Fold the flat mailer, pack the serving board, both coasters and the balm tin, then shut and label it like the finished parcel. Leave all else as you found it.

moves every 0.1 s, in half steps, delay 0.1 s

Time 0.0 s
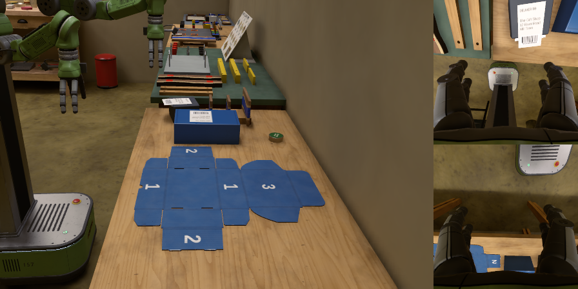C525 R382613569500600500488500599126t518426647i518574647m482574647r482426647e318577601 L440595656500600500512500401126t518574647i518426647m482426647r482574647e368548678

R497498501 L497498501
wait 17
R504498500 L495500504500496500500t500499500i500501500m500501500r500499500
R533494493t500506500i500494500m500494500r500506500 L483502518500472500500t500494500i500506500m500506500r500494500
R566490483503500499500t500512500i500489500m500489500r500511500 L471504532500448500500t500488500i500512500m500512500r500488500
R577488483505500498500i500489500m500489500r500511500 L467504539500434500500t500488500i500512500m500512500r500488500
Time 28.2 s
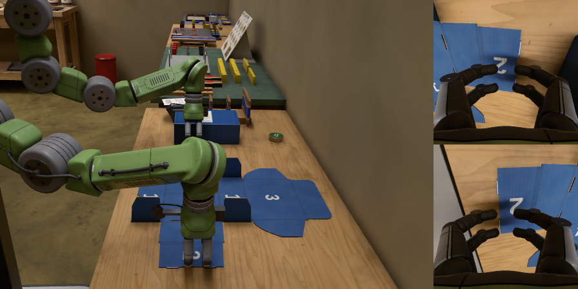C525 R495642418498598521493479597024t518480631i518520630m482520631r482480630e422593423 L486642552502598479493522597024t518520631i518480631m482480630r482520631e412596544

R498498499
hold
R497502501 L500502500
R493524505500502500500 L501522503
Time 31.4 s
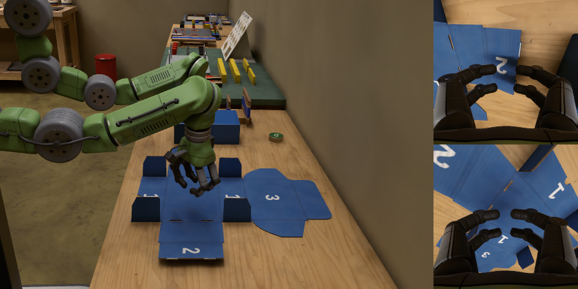C525 R491630463495599510426490567015t518484630i518516630m482515630r482484631e421587442 L486639551501598479494521598028t518522630i518478630m482478630r482522630e413595543

R497510519497462496500 L497510501
R496512516496464495500 L497510501
R496510516497464494500 L496510503
R496510516497462494500 L498510504
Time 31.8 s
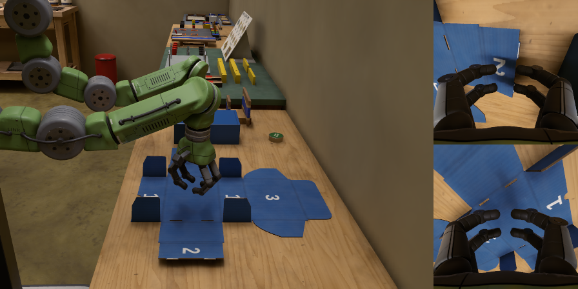C525 R491633467495600506411493545016t518484630i518516630m482515630r482484631e421586444 L486642551501598479494521598028t518522630i518478630m482478630r482522630e412596543

R496510516497462496500 L497510501
R497512514497462496500 L497510501
R496514516496462495500 L497510501
R496518516496462495500 L499512502
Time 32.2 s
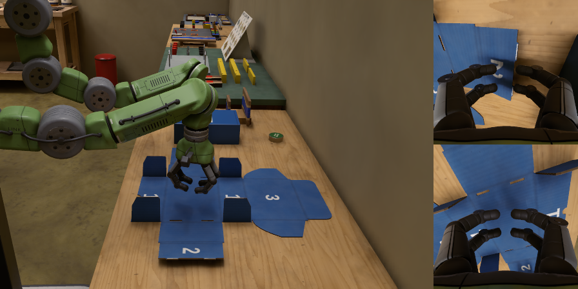C525 R490635471497600503402497518016t518484630i518516630m482515630r482484631e420587446 L486644552501598479494521598028t518522630i518478630m482478630r482522630e412597544

R497528514497466496500e494504506 L499514502
R497550510499474497500 L498520499
R495570504499484497500 L498524499
R497556501 L499518497
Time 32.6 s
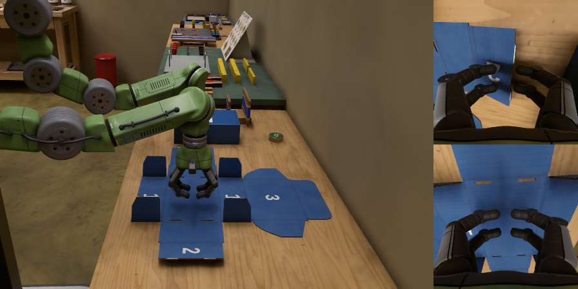C525 R490644473499600500400499496016t518484630i518516630m482515630r482484631e419588447 L486648552501598479494521598028t518522630i518478630m482478630r482522630e412599544

R497526501
R498506499501500498500 L498500499
hold
R498498499
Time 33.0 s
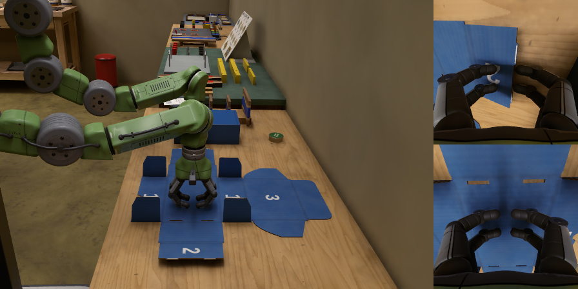C525 R490649474500600500400500494016t518484630i518516630m482515630r482484631e417592447 L486650552501598479494521598028t518522630i518478630m482478630r482522630e412600543

hold
R498500499 L498500499
R498514499 L497502496
R498528499 L498504495500502500500
R497534501 L499504493
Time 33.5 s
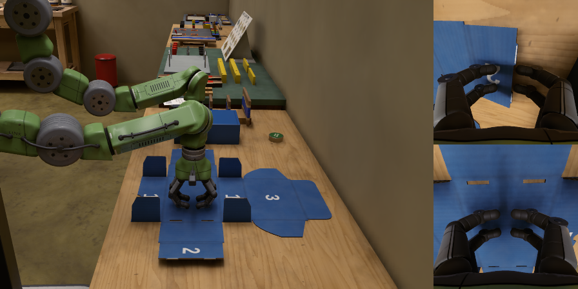C525 R490651474500600500400500494016t518484630i518516630m482515630r482484631e417592447 L486650552501598479494521598028t518522630i518478630m482478630r482522630e412600543

R496534500i500500501 L500504491
R496536500 L501506485
Rt500498502i500501502m500501502r500499501 L504504480
Rt500500501i500498501m500498501r500503500 L504494475t500499500r500499500
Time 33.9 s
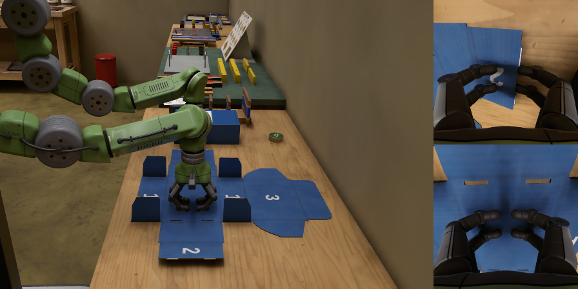C525 R490652474502600501400502495015t518485629i518516628m482516628r482485629e418593447 L485651550501598479495521598028t518523631i518479630m482478630r482523630e412600543

Rt500503500i500494499m500494499r500506498 L505478473i500499501m500499501
R494534499t500504499i500491498m500491498r500509497 L504454475
Rr500507498 L504436475
Ri500496500m500496500r500504500 L503426470498500499500
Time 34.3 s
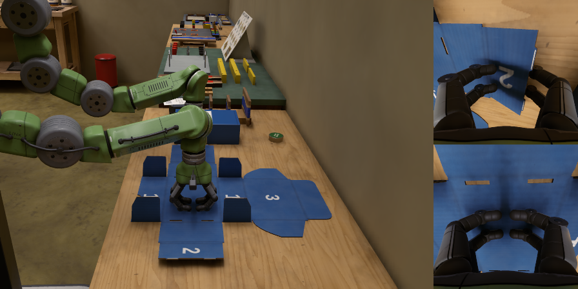C525 R491653474501600501400502495011t518487627i518514627m482513627r482488627e418594447 L486648545501598479495521598028t518522631i518478630m482478631r482522630e412599541

Rt500499504i500500503m500500503r500499503 L502426462496500500500
Rt500498504i500502504m500503504r500496504 L503426452496502500500
Rt500497504i500504504m500504504r500495504 L504428443495500502500
Ri500505504m500505504r500494504 L505436432493500501500r500499500
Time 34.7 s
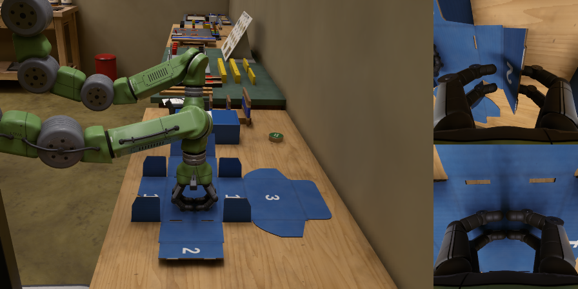C525 R491653474502600500400502494003t518489626i518508625m482508625r482493625e418594448 L487631537502597478495523597029t518522631i518478631m482478631r482523631e413593539

Rt500496504 L504444425491500500500
Ri500506505m500506505r500493505 L503456420490500501500
Rt500496505m500507505 L504466413488500501500
Ri500507505 L506480405491502500500t500499499
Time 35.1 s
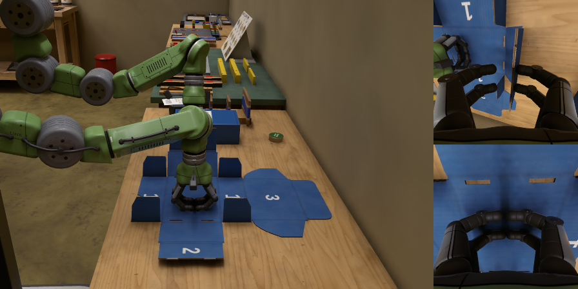C525 R491653474502600500400502494003t518489625i518508625m482508625r482492625e418594448 L487619522502596472495528596029t518522631i518478631m482478631r482522631e415588535

L506490405
Rt500495505r500493505 L503482445500500500500
L499470490503498499500
R488528498498500504500 L496476512503500499500t500500501
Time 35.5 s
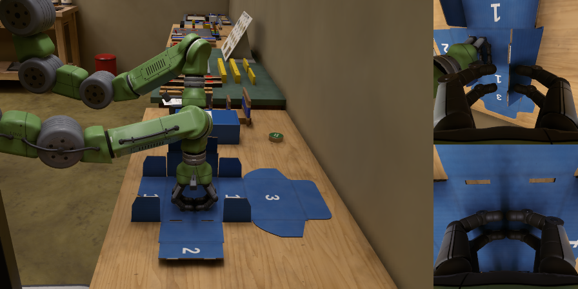C525 R491653474502600500400502494003t518489626i518508625m482508625r482492626e418594448 L488616505502595469495531595028t518522630i518478631m482478631r482522631e418588529

L496490512502500501500
L496500507502500501500
Rm500507505 L493504505502500501500
L472516510506500501500
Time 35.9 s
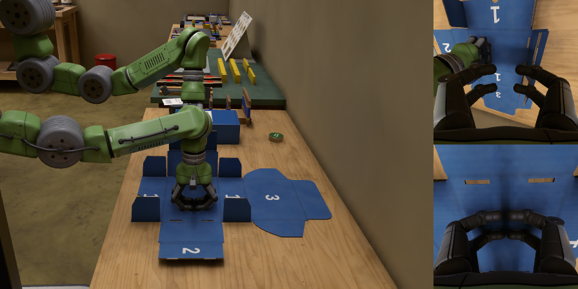C525 R491653474502600500400502495004t518489626i518509625m482509625r482491626e418594448 L487612507502596471495529596028t518522631i518478631m482478631r482522631e417585529

L449528514510500499500
L428540502508500493500t500501500
L420548489508500486500
L416554475507500483500
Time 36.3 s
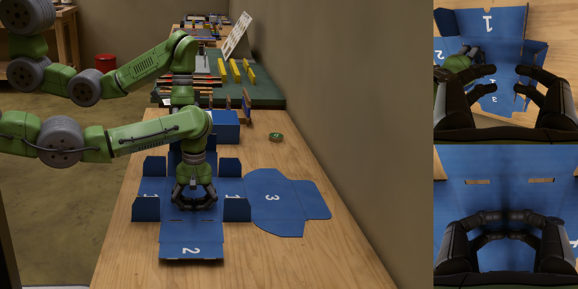C525 R491653474502600500400502495004t518489626i518509625m482509625r482491626e418594448 L478617509504597476496524597028t518522631i518478631m482478631r482522631e407589529

L413552471507498483500
L408546473505498487500
L404538480505500491500
L406528488
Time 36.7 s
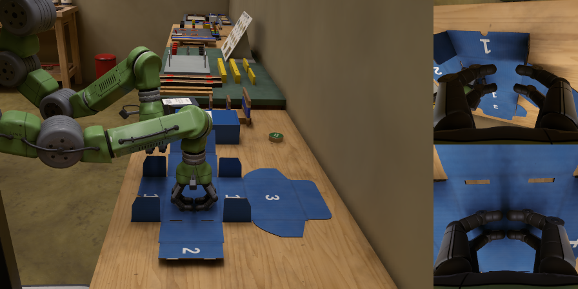C525 R491653474502600500400502495004t518489626i518509625m482509625r482491626e418594448 L460627504516597481497520598029t518522631i518478631m482478631r482522631e385605529

L412520494
L443514496
L474508497
L494504499
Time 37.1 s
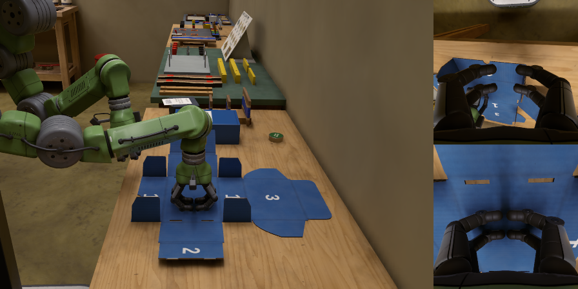C525 R491653474502600500400502495005t518488626i518509626m482509626r482491626e418594448 L443632502519597482498518598029t518522631i518478631m482478631r482522631e368609533

L500502500500500500500
hold
hold
hold
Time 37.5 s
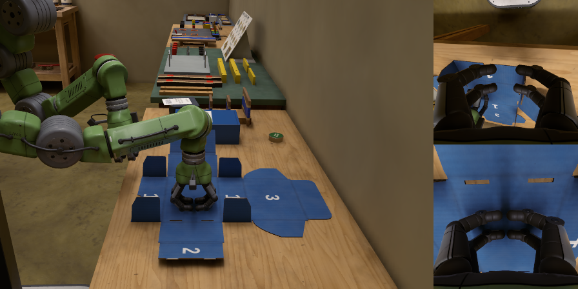C525 R491653474502600500400502495005t518488626i518509626m482509626r482491626e418594448 L442632502519597482498519598029t518522631i518478631m482478631r482522631e367609534

hold
L503502499
L504502500
L504502500
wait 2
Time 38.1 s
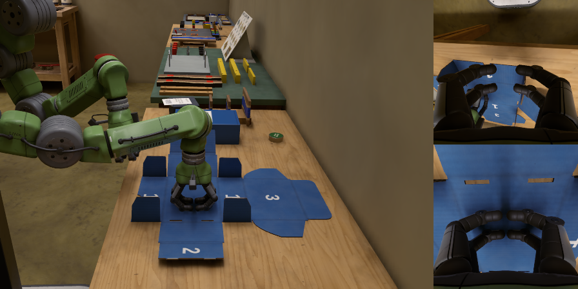C525 R491653474502600500400502495005t518488626i518509626m482509626r482491626e418594448 L442632502518597482498519598029t518522631i518478631m482478631r482522631e367609533

L503526499
L504548497499500502500
L505540498
L507518499
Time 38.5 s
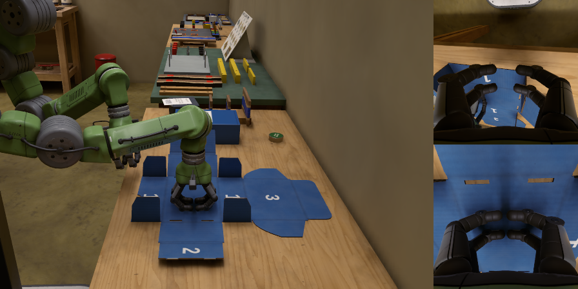C525 R491653474502600500400502495005t518488626i518509626m482509626r482491626e418594448 L443638502518597482498519598029t518522631i518478631m482478631r482522631e366611534

L509506500
L511504501
L521498500
L531492501
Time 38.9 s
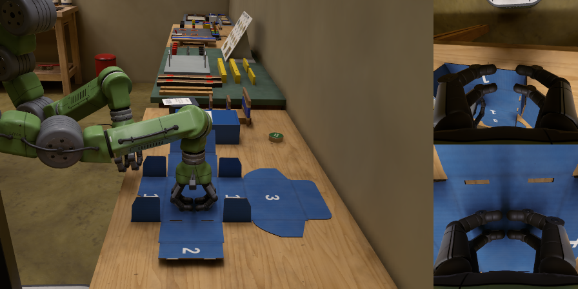C525 R491653474502600500400502495005t518488626i518509626m482509626r482491626e418594448 L444640502518597482498519598029t518522631i518478631m482478631r482522631e367612533

L538484502
L541478504r500502501
R492530498 L551476502
L555478503500502504500r500503502
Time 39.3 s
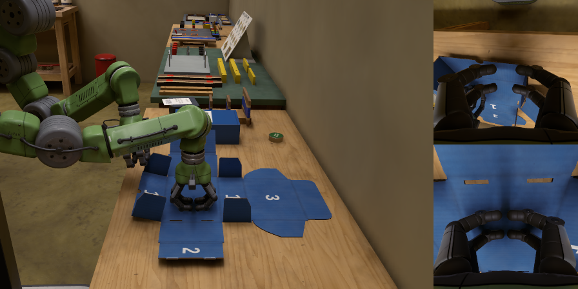C525 R491653474502600500400502494006t518487627i518510626m482510626r482490627e418594448 L451635502518597482497519598029t518522631i518478631m482478631r482520629e374611531

L560484503500502509500r500504503
L564488503498502512500
L566496504498502517500t500499500r500504503
L563504505498502521500r500504503
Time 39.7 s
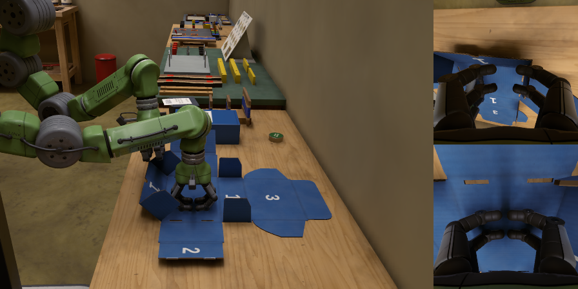C525 R491653474502600500400502495006t518488627i518510626m482510626r482490626e418594448 L463631503512598482496519598029t518523631i518478631m482478631r482521630e387606529

L562512504498500521500
L559518505498500521500r500504503
L553524503498500517500r500504502
L546522504498500512500
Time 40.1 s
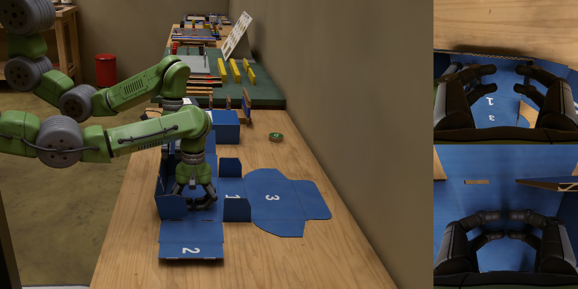C525 R491653474502600500400502495006t518488627i518510626m482510626r482490626e418594448 L474632503498598482494518598028t518522631i518478631m482478631r482522631e403599527

L530496503497500501500
L520468502499500490500t500501501r500499499
L515464501499500486500r500497498
L518478501499500488500t500501500
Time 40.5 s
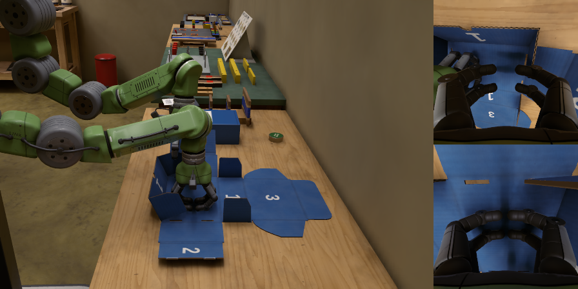C525 R491653474502600500400502494006t518488626i518510626m482510626r482490626e418594448 L480629504499598481494519598028t518522631i518478631m482478631r482524632e410596526

L535492503501500489500
L555496503500502487500
L582500503501500482500
L600502504501500478500
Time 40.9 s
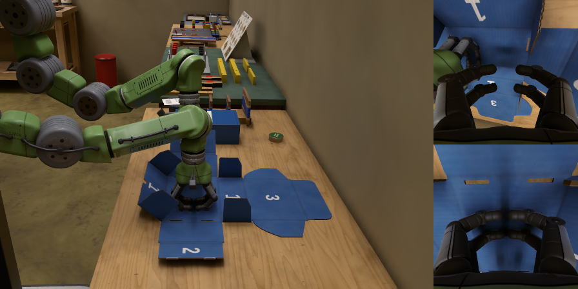C525 R491653474502600500400502495006t518488626i518510626m482510626r482490626e418594448 L489627504508598481496519598029t518522631i518478631m482478631r482522630e414597526

L609502504501500478500
L608502506500500479500
L610502507500498479500
L610504507502498480500
